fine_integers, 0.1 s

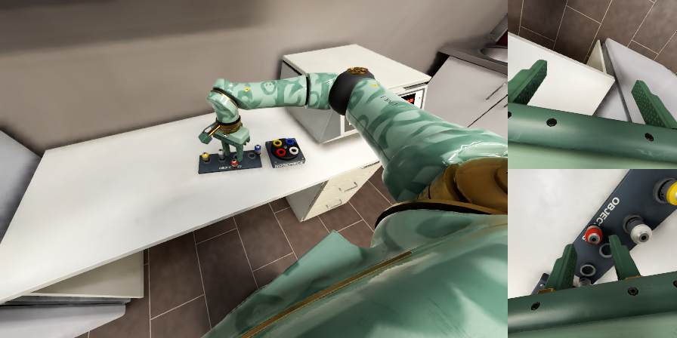R 546 -208 826, 0 -1 -100, 91 42 0, 43. L 402 405 1004, 0 0 -100, 0 100 0, 110. Base. Head -34 52. Camera 174 -42 1261, 51 -34 -79, -56 -83 0
54639,-20759,82582,16918,26392,-94,4252,40172,40457,100407,-14,31412,-5,11000,0,0,0,-5921,9085

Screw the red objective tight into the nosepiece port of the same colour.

54882,-20643,79325,16924,26397,-109,4252,40208,40442,100384,-15,31411,-3,11000,-2,-6,-1,-5914,9086
